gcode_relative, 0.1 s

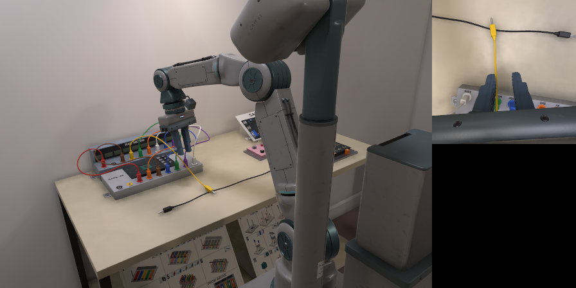R 520 67 131, -22 -4 -98, -25 97 1, 22. Base. Camera -393 517 570, 78 -49 -39, -55 -84 -5

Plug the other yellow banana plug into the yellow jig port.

G91 G1 X-15.9 Y-8.0 Z-11.4 A-0.9 B3.5 C1.0 S21.9
